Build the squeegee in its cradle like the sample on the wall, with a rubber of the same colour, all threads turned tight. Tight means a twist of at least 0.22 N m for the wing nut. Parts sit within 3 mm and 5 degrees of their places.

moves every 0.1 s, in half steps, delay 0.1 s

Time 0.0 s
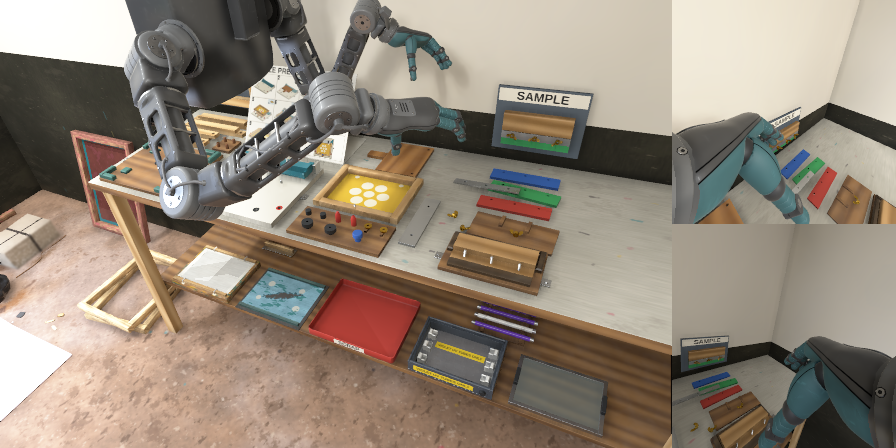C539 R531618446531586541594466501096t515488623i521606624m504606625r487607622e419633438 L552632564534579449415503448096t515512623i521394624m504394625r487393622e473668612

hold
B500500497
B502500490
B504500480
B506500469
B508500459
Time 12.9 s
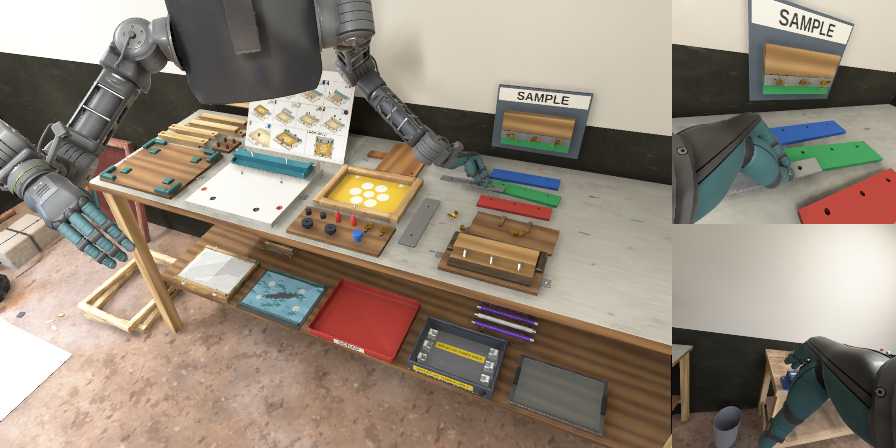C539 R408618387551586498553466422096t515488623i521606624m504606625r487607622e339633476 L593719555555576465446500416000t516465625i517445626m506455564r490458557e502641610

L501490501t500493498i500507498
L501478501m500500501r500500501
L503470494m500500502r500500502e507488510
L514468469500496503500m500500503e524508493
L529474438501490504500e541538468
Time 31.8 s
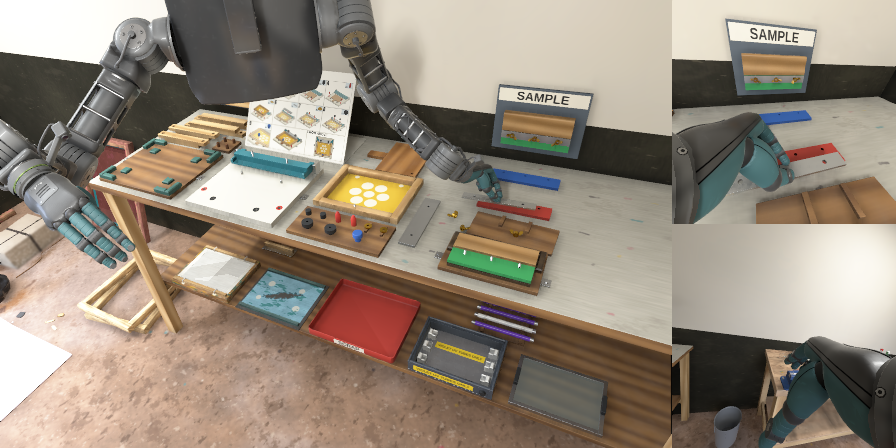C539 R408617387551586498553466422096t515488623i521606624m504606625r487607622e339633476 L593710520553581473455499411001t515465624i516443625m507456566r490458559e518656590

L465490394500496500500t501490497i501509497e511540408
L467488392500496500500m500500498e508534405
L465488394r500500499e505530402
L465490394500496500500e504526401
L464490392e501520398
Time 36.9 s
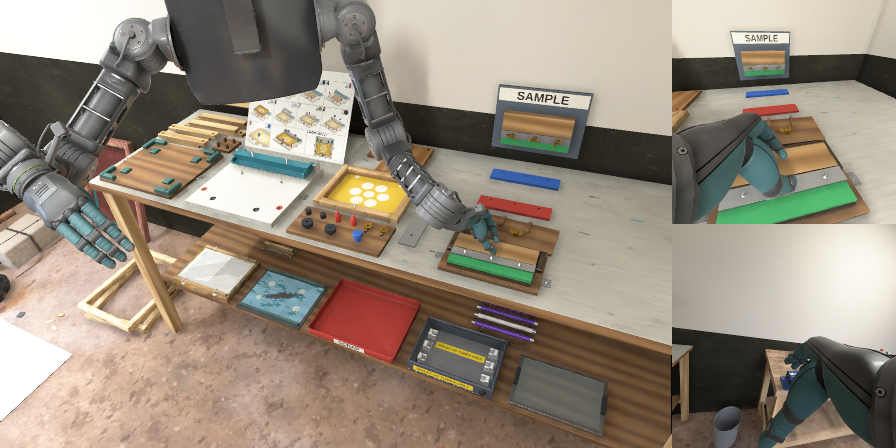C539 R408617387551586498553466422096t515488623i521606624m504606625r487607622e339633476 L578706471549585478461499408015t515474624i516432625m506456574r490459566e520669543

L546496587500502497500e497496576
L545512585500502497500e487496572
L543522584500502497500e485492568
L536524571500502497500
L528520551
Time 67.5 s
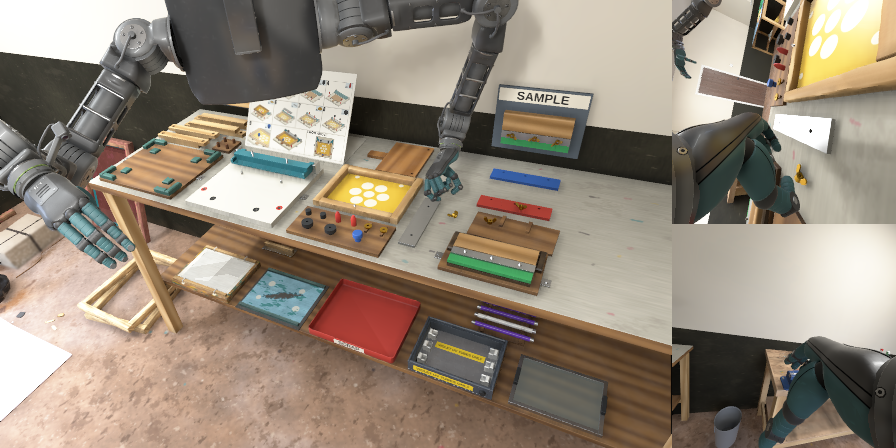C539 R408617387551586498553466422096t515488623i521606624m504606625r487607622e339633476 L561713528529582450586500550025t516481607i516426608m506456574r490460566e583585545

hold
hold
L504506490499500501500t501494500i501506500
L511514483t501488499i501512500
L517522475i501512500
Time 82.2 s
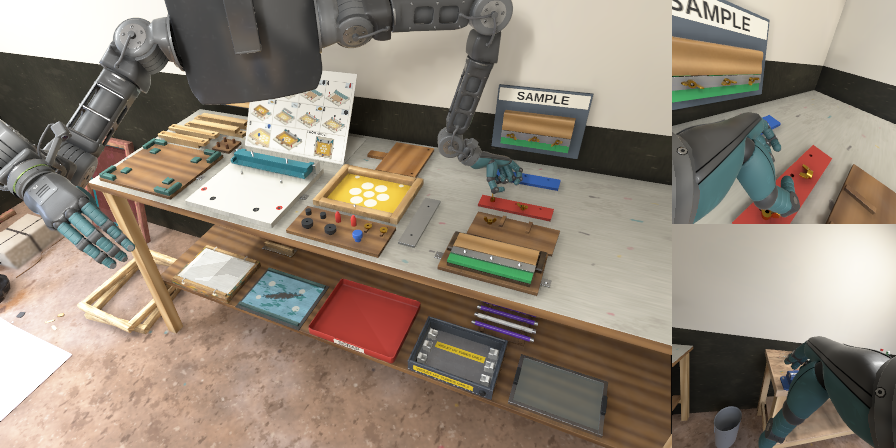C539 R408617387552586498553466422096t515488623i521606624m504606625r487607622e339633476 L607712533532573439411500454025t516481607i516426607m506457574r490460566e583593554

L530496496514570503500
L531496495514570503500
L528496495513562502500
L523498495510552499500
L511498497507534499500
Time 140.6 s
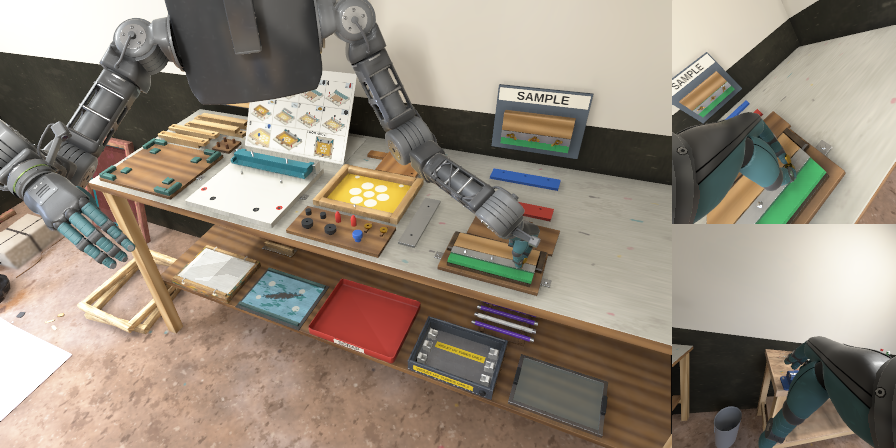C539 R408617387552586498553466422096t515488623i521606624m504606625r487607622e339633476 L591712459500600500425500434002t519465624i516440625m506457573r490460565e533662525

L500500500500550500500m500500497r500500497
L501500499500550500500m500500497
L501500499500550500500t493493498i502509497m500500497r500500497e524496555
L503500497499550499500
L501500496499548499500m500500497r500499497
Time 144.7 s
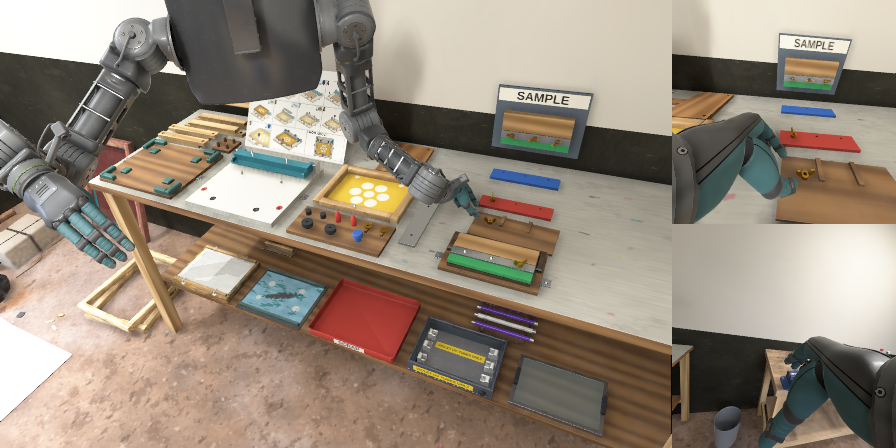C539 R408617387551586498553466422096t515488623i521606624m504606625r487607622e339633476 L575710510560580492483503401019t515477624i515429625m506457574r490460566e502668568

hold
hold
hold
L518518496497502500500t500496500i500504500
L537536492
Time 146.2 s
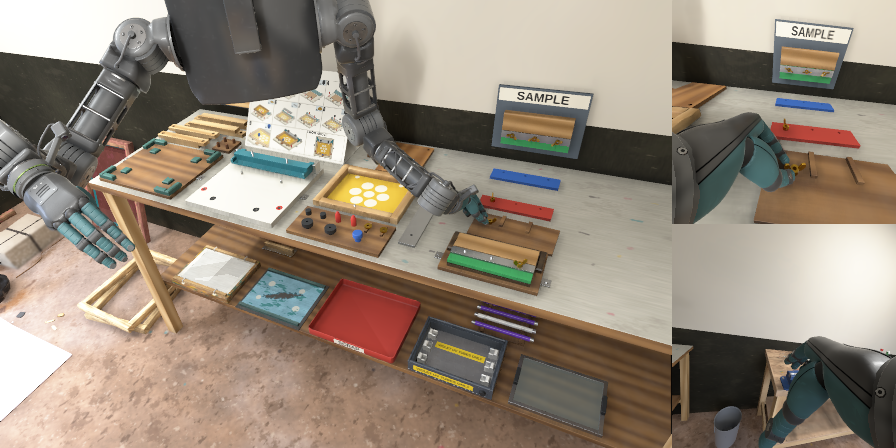C539 R408617387551586498553466422096t515488623i521606624m504606625r487607622e339633476 L582718510561579492485502401001t515466624i516442626m506457574r490460566e505669566

Lt500496500i500505500
Lt499496500i500505500
Lt499496500
Lt500496499i501506498
Lt502488495i503514494m501500498r500500498
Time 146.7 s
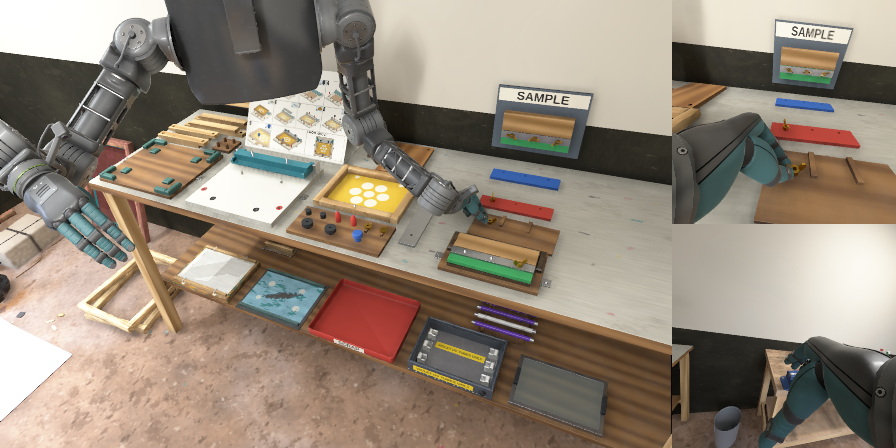C539 R408617387551586498553466422096t515488623i521606624m504606625r487607622e339633476 L582718510561579492485502401000t515462625i516447626m506457574r490460566e505669566

Lt503480491i504521490m501500497r500500497
Lt503478490i504521489
L500492500i503521490m500500497r500500497
L500476497m500500497r500500497
L494462480500504500500m500500497e508500500
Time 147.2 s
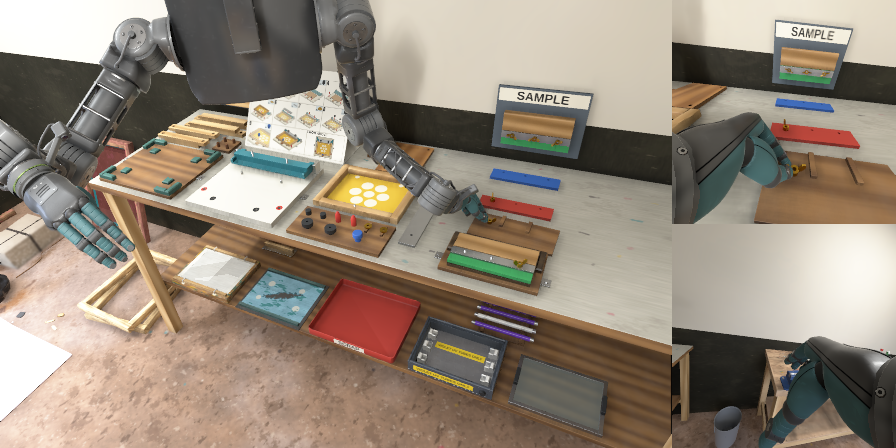C539 R408617387551586498553466422096t515488623i521606624m504606625r487607622e339633476 L582717510561579492485502401000t514460624i517448625m507457570r490459562e505669566

L488454450499510501500m500500497r500500497e513504485
L481454421499516501500e514506469
L478458406497520500500m500500497r500499497e513508456
L477468402497520500500e513508453
L475478404497520500500m500500497r500499498e512506449
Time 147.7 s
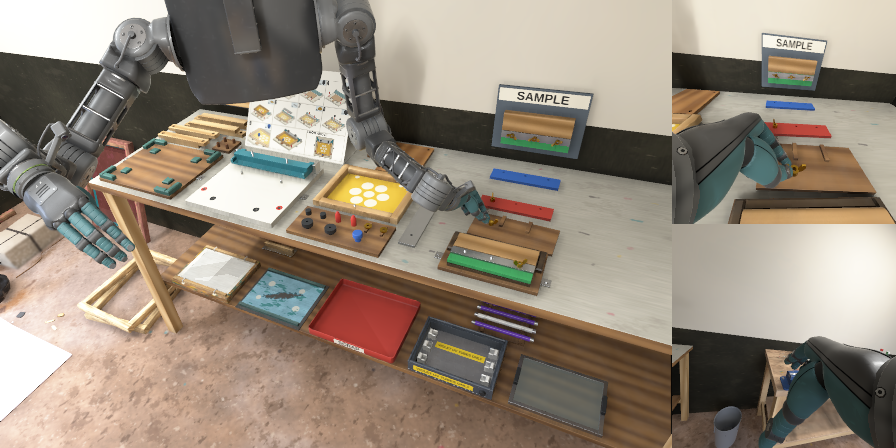C539 R408617387551586498553466422096t515488623i521606624m504606625r487607622e339633476 L578707494560579484473501404000t514460623i517448625m507457566r490459558e507670561

L475488401499520501500e510504445
L477496399497522503500e508502442
L481508415497518503500t504479492m500499499r500499499e506502452
L488518448499512501500
L495522477
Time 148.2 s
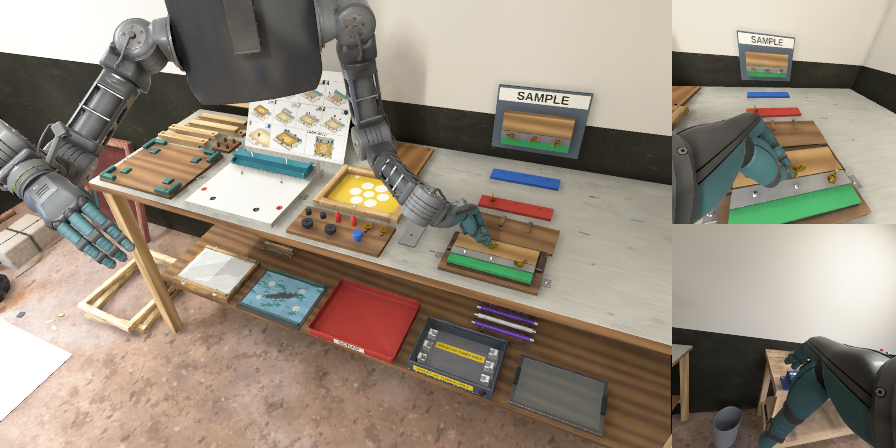C539 R408617387551586498553466422096t515488623i521606624m504606625r487607622e339633476 L572706470555579473458498409000t514460624i517448625m507456563r490458556e510671547

hold
hold
hold
hold
L503506503496500501500t505479491m500499500
L507512504491500503500
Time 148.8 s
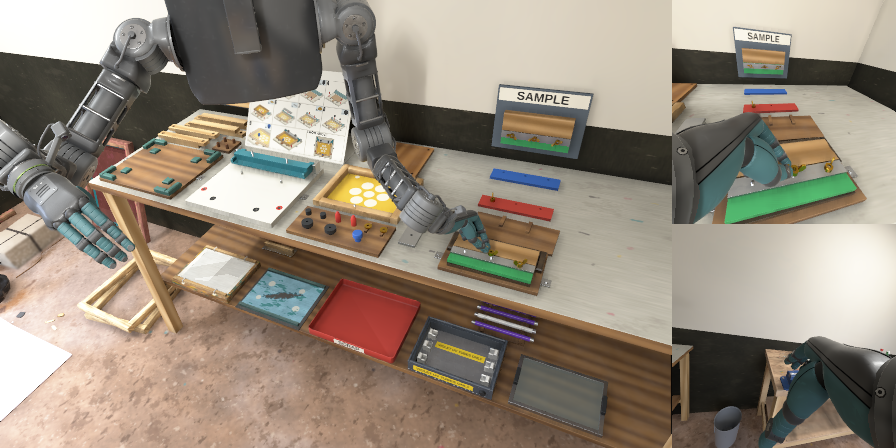C539 R408617387551586498553466422096t515488623i521606624m504606625r487607622e339633476 L572708469554579473457498410000t514460624i517448625m507456563r490457556e510671545

L507512504493500501500
L506510503
L503506503
hold
L499500504
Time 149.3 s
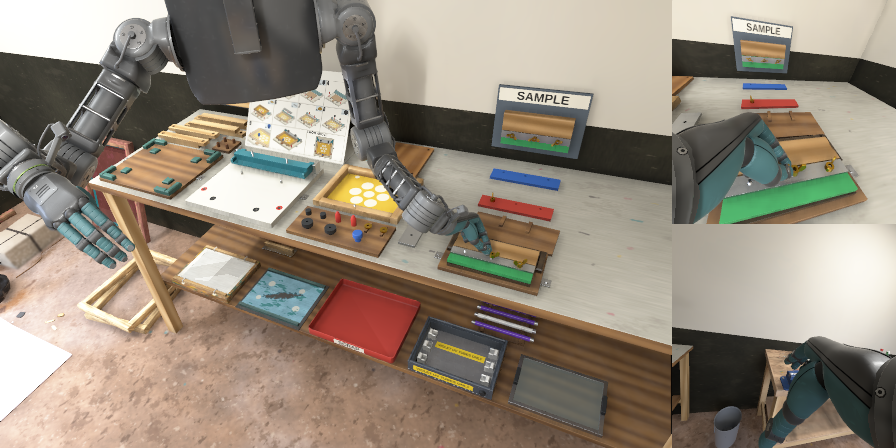C539 R408617387551586498553466422096t515488623i521606624m504606625r487607622e339633476 L573710469554579469457494410000t515460624i517448625m507455563r490457556e509671547

L496502501
L496502499
L496500493
L500500492
L503500494
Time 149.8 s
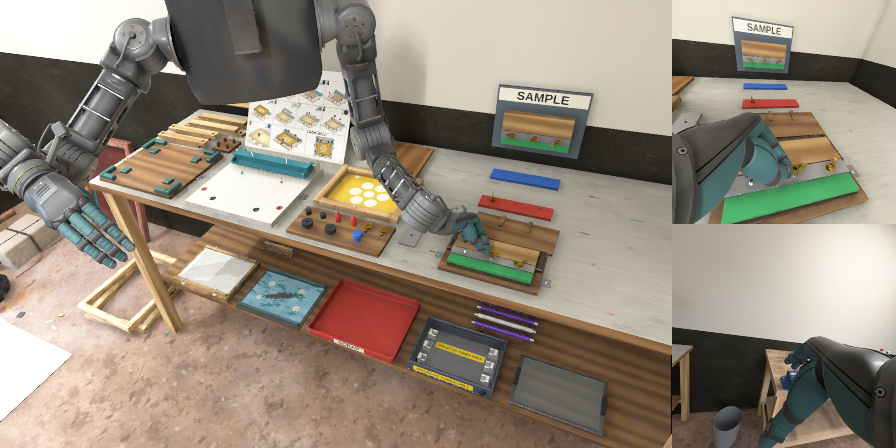C539 R408618387551586498553466422096t515488623i521606624m504606625r487607622e339633476 L573711469554579469457494410000t515460624i517448625m507455563r490457556e509671547

L507500501
L507500504
L506500506
L503498509
L499498507
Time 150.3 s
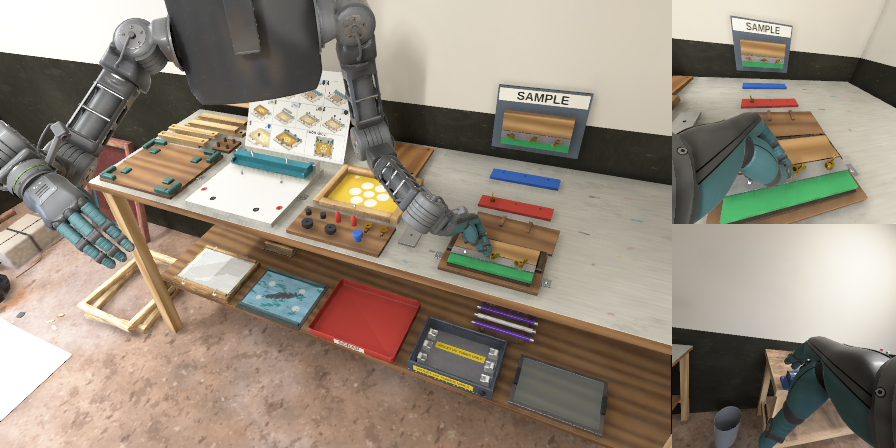C539 R408617387551586498553466422096t515488623i521606624m504606625r487607622e339633476 L573711469554579469457494410000t515461624i517449625m507455563r490457556e509671546

L496500504500500500500
L499502501500508500500
L503502503500516500500t506478490i504520490
L507500504500530500500e529494550
L508500506500538500500e556486568
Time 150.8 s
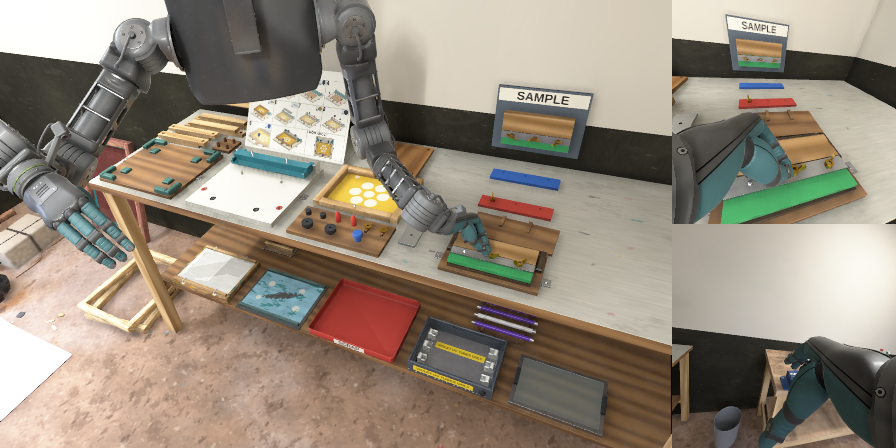C539 R408617387551586498553466422096t515488623i521606624m504606625r487607622e339633476 L573711469552579466452494413000t515461624i517449625m507455563r490457556e509671549

L510500507500544500500e562480577
L508500506500542500500e535482567
L506500503500528500500i504519491e508490542
hold
hold
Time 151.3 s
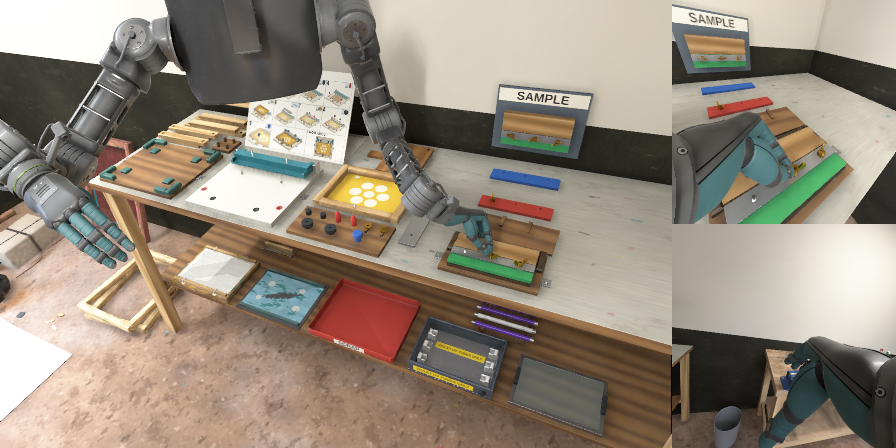C539 R408618387552586498553466422096t515488623i521606624m504606625r487607622e339633476 L574711470539579452427494432000t516462624i517449625m507455563r490457556e519667564

hold
L503496500500502500500
L503492500
L503490500
L503492500
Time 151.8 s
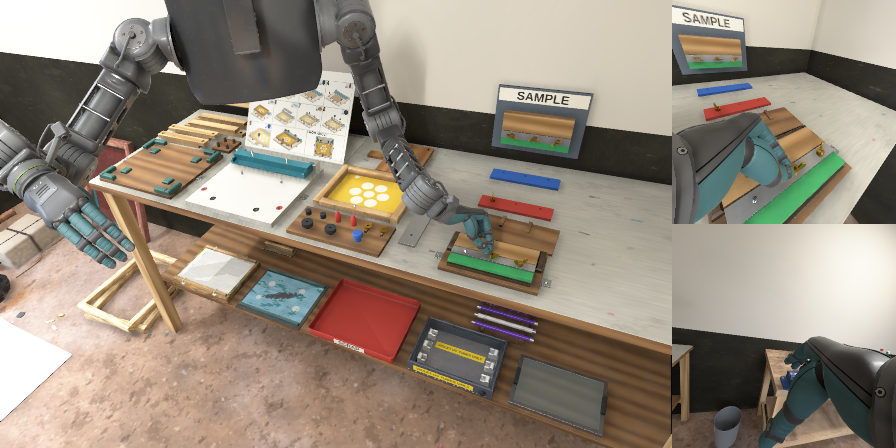C539 R408618387551586498553466422096t515488623i521606624m504606625r487607622e339633476 L574711470538579451426494433000t516461624i517449625m507455563r490457556e519667565

L501494499
hold
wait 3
Lt502488496i502510496
Lt500501500i500501500
Lt500502500i500498500
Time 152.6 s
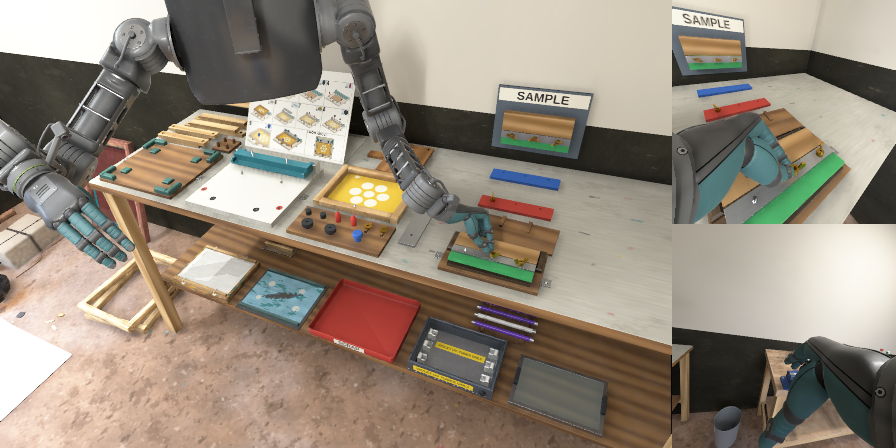C539 R408617387551586498553466422096t515488623i521606624m504606625r487607622e339633476 L574710470538579451426494433000t516461624i517448625m507455563r490457556e519667565

Lt501504500i500496500
L501498501t501509499i499487499m500501503r500501502
Lt500523499i498475500m500501506r500501505
Lt499518500i498480500m500501504r500501506
Lt499511500m500502505r500501506
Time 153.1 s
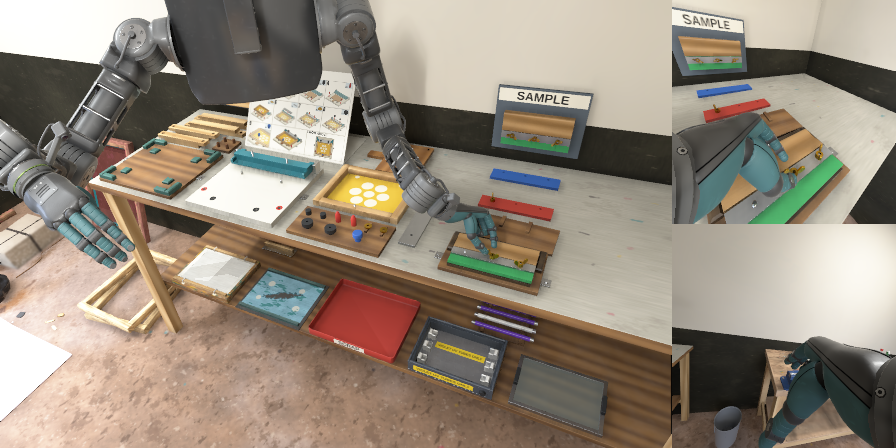C539 R408618387551586498553466422096t515488623i521606624m504606625r487607622e339633476 L575709470538579451426494433019t516477624i515431625m507456567r490458559e519667565

Li500497500m500500505r500501505
Lt500499500m500500506r500501504
hold
hold
hold
L500498500
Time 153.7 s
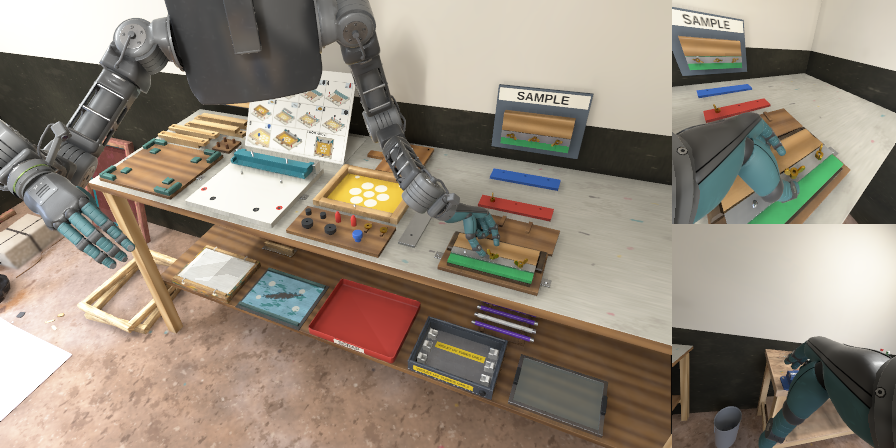C539 R408618387551586498553466422096t515488623i521606624m504606625r487607622e339633476 L574709470538579451426494433027t515483624i515424625m507456574r490460566e519667565

L501490499508508503500
L501476496523522509500
L504472493534536514500
L504480487539542520500
L502494484544546522500e564484479
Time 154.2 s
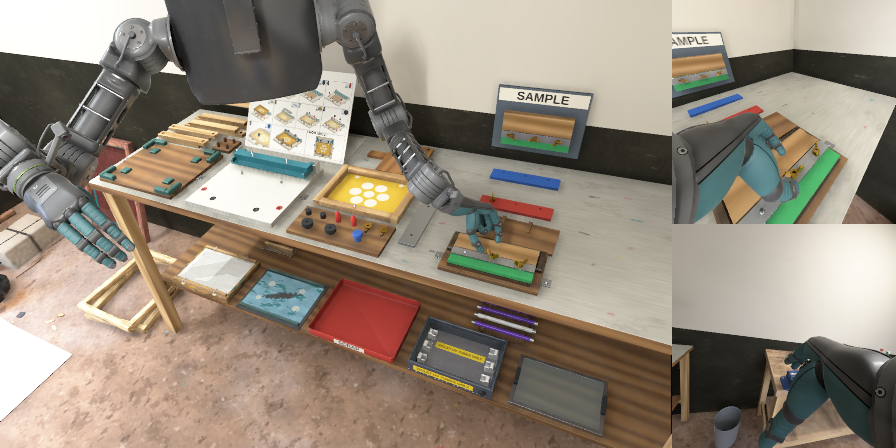C539 R408617387552586498553466422096t515488623i521606624m504606625r487607622e339633476 L574706470524588460416498446027t515482624i515424625m507456574r490460566e524666565

L499498482547546519500e565482469
L499500482548546515500e562480464
L499500482548546512500
L497500486540538509500
L499500493521520504500
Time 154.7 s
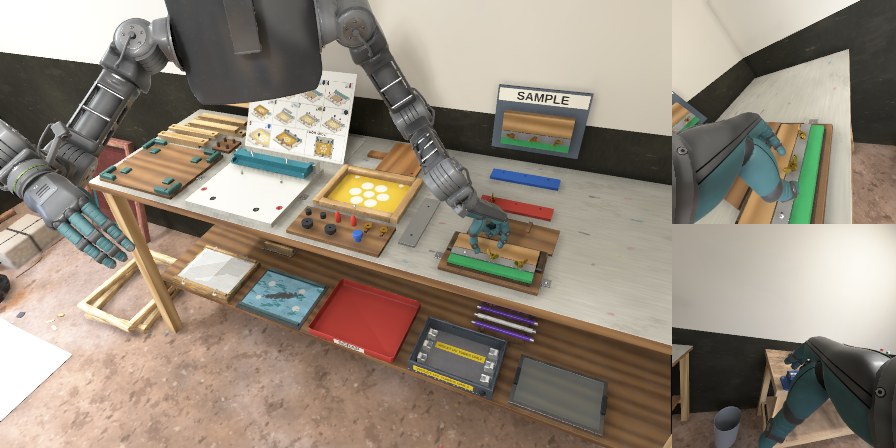C539 R408617387551586498553466422096t515488623i521606624m504606625r487607622e339633476 L573706467501600494401500483027t515482624i515424625m507456574r490460566e539661557

hold
hold
hold
L500516497
L499532493500498500500
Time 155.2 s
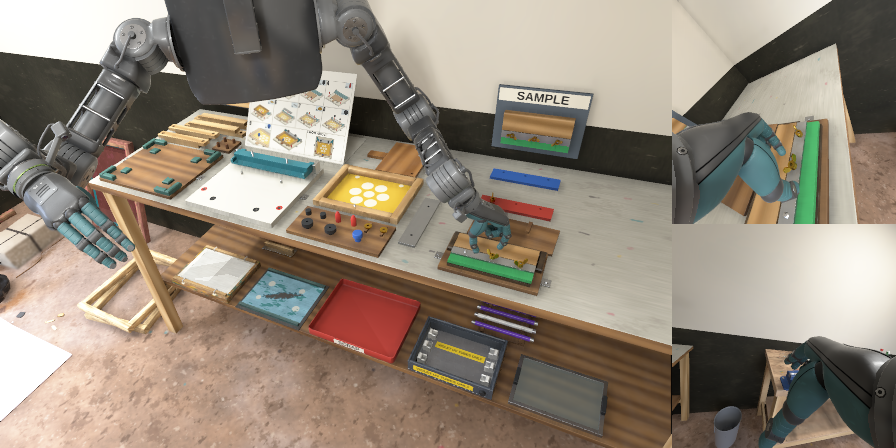C539 R408617387551586498553466422096t515488623i521606624m504606625r487607622e339633476 L573706466500600500401500488027t515482624i515424625m507456574r490460566e541660555

L492528486
L485512476
L473502476
L465498481
L472482491i501504500
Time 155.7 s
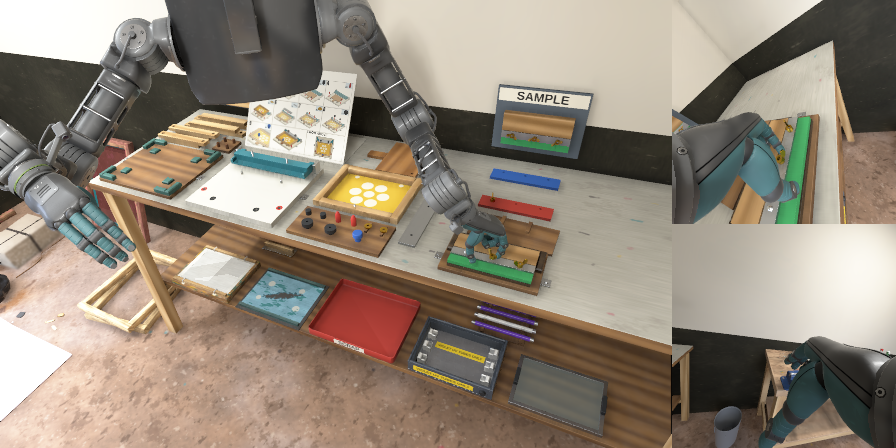C539 R408618387552586498553466422096t515488623i521606624m504606625r487607622e339633476 L570711462500600500401500487030t515482624i514419625m507456574r490460566e539662551

L486470503i502507500
L496474532i501508500
L498492555e508490554
L502516548i499500500
L513530518
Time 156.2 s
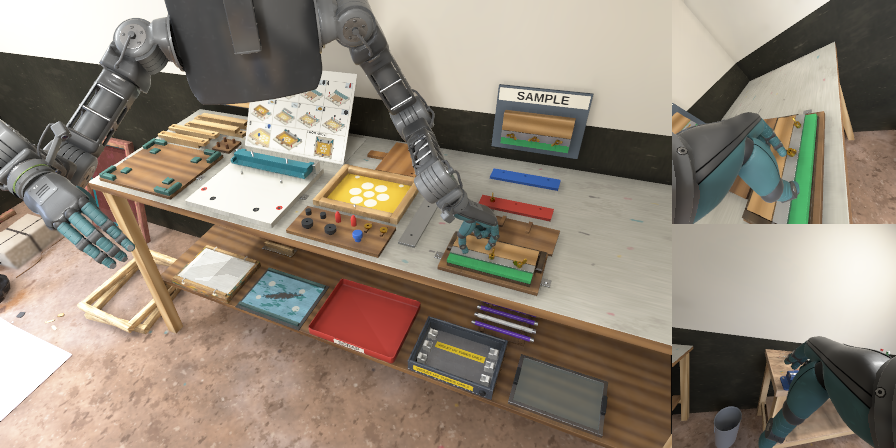C539 R408618387551586498553466422096t515488623i521606624m504606625r487607622e339633476 L567707469500600500401500487026t515483624i516427626m507456574r490460566e538662555

L524526499i500498500
L531512495i500498500
L530502487
L519498476i500496500
L502498465
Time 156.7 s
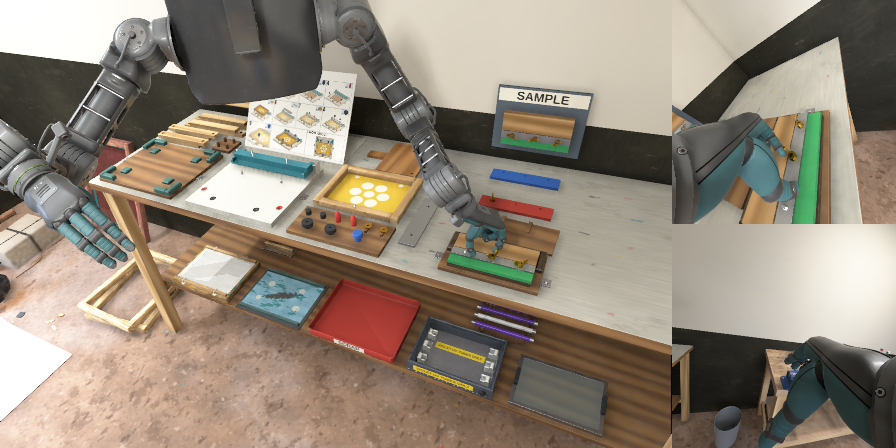C539 R408618388551586498553466422096t515488623i521606624m504606625r487607622e339633476 L573711468500600500401500487027t515482624i515425625m507456574r490460566e540661557

L486500463i500497500
L472500472
L465496479i501501500
L470482490i502504500
L484470501i502507500e507496504
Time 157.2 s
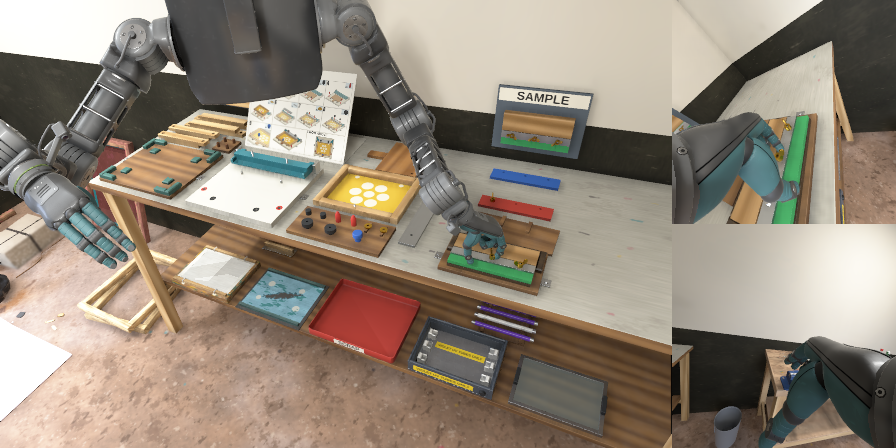C539 R408618387551586498553466422096t515488623i521606624m504606625r487607622e339633476 L568710462500600500401500487031t515482624i514417625m507456574r490460566e538662550

L494474531i501508500
L497492557i500506500
L502518548i499501500
L511532520
L524526499
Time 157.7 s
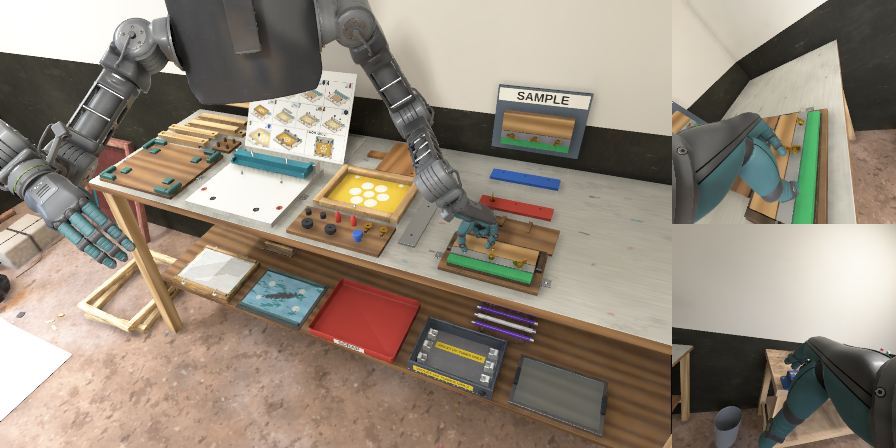C539 R408618388551586498553466422096t515488623i521606624m504606625r487607622e339633476 L567708470500600500401500487027t515482624i515425625m507456574r490460566e538661557

L533510496i500499500
L530502487i500497500
L520500475i500496500
L500498463i500496500
L486498463
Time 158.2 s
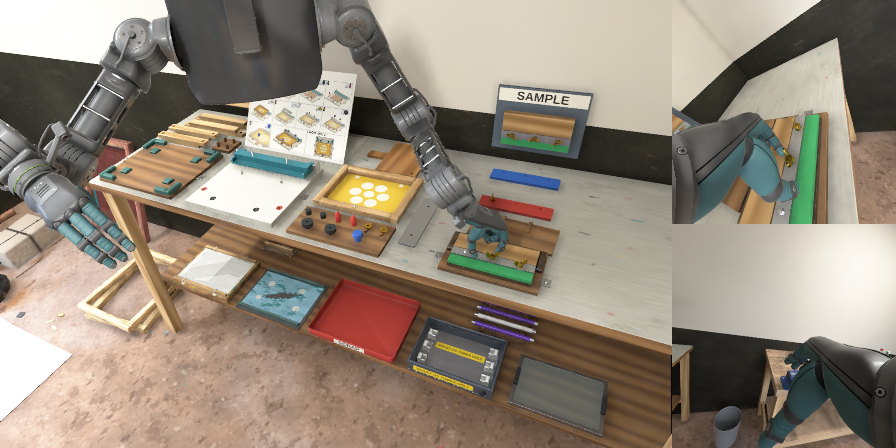C539 R408618388551586498553466422096t515488623i521606624m504606625r487607622e339633476 L573711467500600500401500487027t515482624i515425625m507456574r490460566e539661555

L472500472e496504473
L465498479
L472482491i502504500
L483470503i502507500
L494474531i501508500
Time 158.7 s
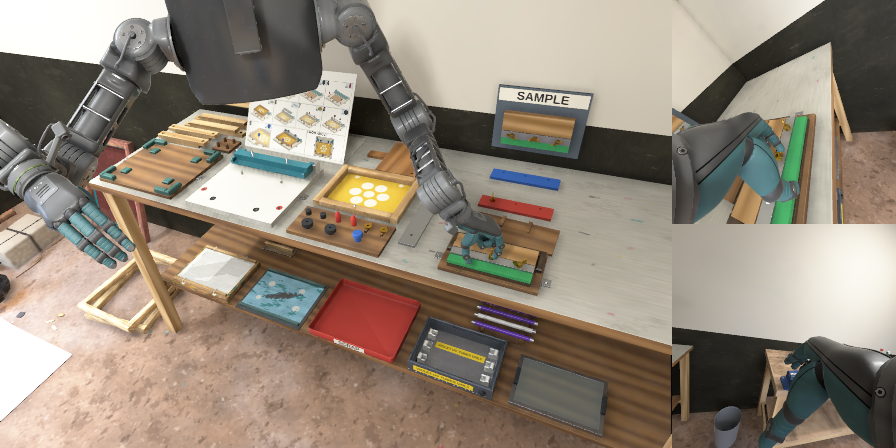C539 R408617387551586498553466422096t515488623i521606624m504606625r487607622e339633476 L567709461500600500401500487030t515482624i515418625m507456574r490460566e538662550

L498494555
L502518548i500501500
L510530521
L524524499
L534510495i499499500
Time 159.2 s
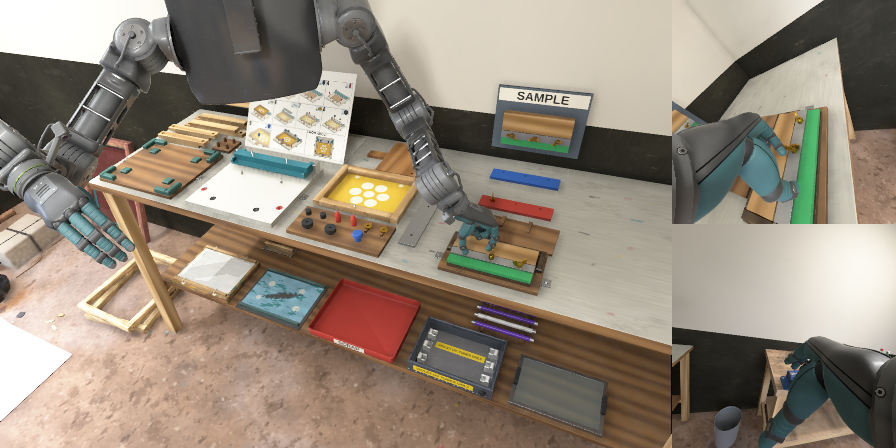C539 R408618388551586498553466422096t515488623i521606624m504606625r487607622e339633476 L568709470500600500401500487027t515482624i516425625m507456574r490460566e538662558

L530504487
L519500476i499495500e512498475
L499500465i500496500e507500468
L488498465
L473500470i501498501
